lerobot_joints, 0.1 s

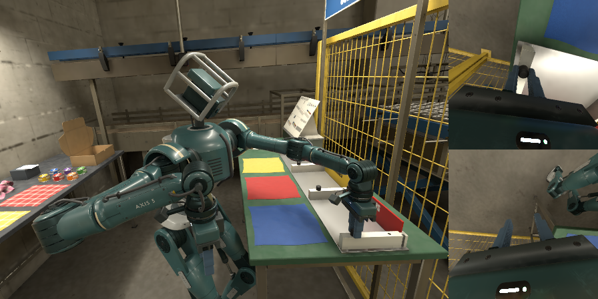R joints 93 91 -74 128 102 -105 -9, 299 -373 156, -1 0 -100, -75 66 1, 46. L joints 84 1 -78 46 77 -94 74, 589 23 60, 0 1 -100, -50 86 0, 20. Torso joints 358. Base. Camera 580 -705 559, -51 81 -30, 85 51 -7
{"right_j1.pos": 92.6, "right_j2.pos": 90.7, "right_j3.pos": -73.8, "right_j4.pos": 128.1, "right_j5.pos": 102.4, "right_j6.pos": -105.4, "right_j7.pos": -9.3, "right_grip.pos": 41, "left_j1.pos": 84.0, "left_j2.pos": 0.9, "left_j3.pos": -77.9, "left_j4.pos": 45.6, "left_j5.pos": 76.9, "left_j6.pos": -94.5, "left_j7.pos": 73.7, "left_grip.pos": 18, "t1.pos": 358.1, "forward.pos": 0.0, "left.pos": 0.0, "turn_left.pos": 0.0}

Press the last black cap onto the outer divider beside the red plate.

{"right_j1.pos": 92.6, "right_j2.pos": 90.4, "right_j3.pos": -73.8, "right_j4.pos": 127.9, "right_j5.pos": 102.4, "right_j6.pos": -105.5, "right_j7.pos": -9.2, "right_grip.pos": 42, "left_j1.pos": 83.2, "left_j2.pos": 0.8, "left_j3.pos": -78.2, "left_j4.pos": 45.3, "left_j5.pos": 76.6, "left_j6.pos": -93.9, "left_j7.pos": 73.6, "left_grip.pos": 0, "t1.pos": 357.6, "forward.pos": 0.0, "left.pos": 0.1, "turn_left.pos": 0.0}
